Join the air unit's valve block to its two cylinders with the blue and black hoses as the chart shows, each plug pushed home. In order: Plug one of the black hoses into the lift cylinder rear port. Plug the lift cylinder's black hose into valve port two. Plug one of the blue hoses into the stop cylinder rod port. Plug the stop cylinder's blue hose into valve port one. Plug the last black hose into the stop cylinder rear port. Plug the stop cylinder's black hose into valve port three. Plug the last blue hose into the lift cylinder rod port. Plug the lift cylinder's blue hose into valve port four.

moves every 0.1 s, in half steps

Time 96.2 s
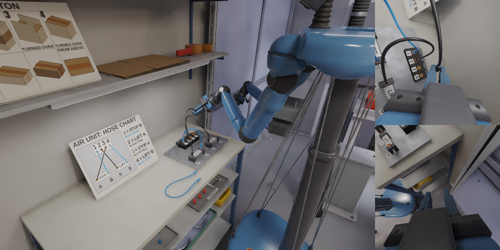C527 R582673662444577470452500588032e639630604 L507645581425566507467453582012e575637507

L492598525439508497500
L487600514445506495500
L484596502455504495500
L482592492468502496500
L484576487483500496500
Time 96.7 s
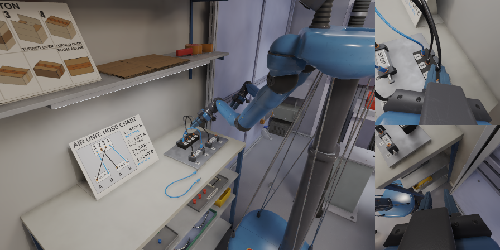C527 R582673662444577470452500588032e639630604 L503672584427564479470497595012e571628521

L491550488493500498500
L496526493
hold
hold
hold
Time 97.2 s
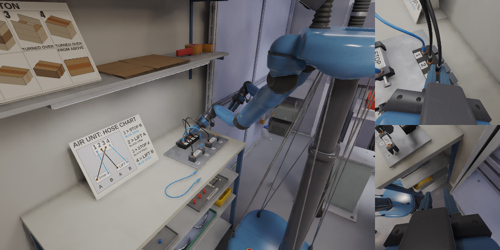C527 R582673662444577470452500588032e639630604 L502679582427565477470500595012e570627522

hold
L500504498
L500508498
L501510498
L502510500
L500510500
